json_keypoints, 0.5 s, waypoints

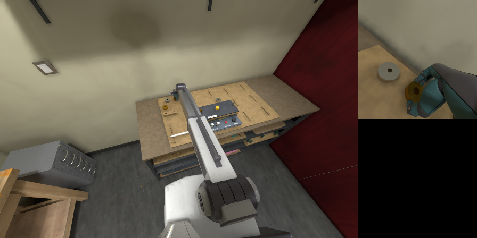R 893 113 850, -2 0 -100, 98 19 -1, 45, tips 15 17 122, 24 78 123, 6 77 123, -8 32 78, -18 33 70. Base. Camera 28 164 1658, 60 -6 -80, -9 -100 0
{"arm": {"points": [895.1, 112.4, 970.1, 861.4, 106.7, 850.5, 925.0, 119.1, 849.6], "thumb": [15.4, 17.5, 121.9], "index": [23.7, 77.8, 123.3], "middle": [6.2, 76.8, 123.1], "ring": [-8.4, 31.6, 78.1], "little": [-18.0, 32.5, 70.1]}, "base": [0.0, 0.0, 0.000]}

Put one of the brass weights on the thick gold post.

{"arm": {"points": [894.9, 112.4, 970.5, 869.5, 108.3, 850.8, 916.5, 117.5, 850.1], "thumb": [16.3, 30.5, 118.9], "index": [22.9, 72.4, 122.6], "middle": [6.2, 66.8, 120.0], "ring": [-8.4, 30.6, 74.1], "little": [-17.0, 31.6, 66.1]}, "base": [-0.1, -0.5, 0.000]}
